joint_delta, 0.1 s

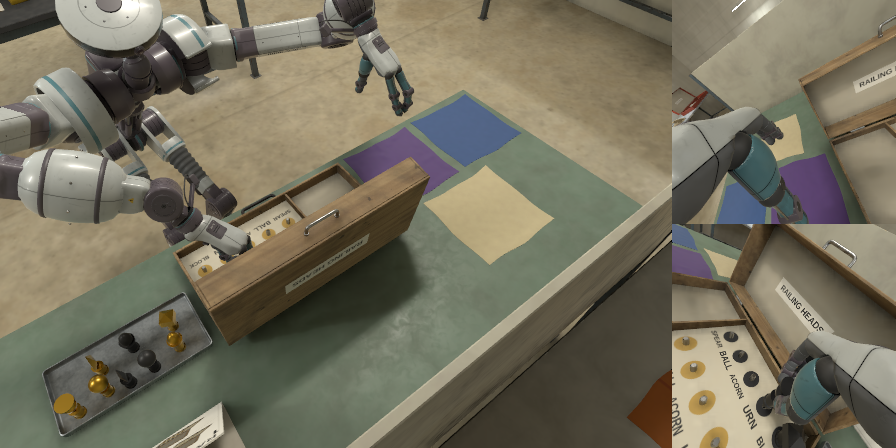R joints -6 136 38 117 85 -35 49, 739 -169 116, 0 0 -100, 92 39 0, 21, tips 21 38 152, 29 78 154, 6 79 154. L joints 120 60 -47 104 71 -98 35, 752 369 308, 0 0 -100, -100 0 0, 119, tips 22 14 152, 30 -130 154, 6 -130 154. Torso joints 280. Base. Camera 1358 -429 1056, -43 43 -79, 74 67 -4

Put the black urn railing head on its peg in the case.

R498495505506482495512485t500510498i500495499m500493497 L501500500500500499500500
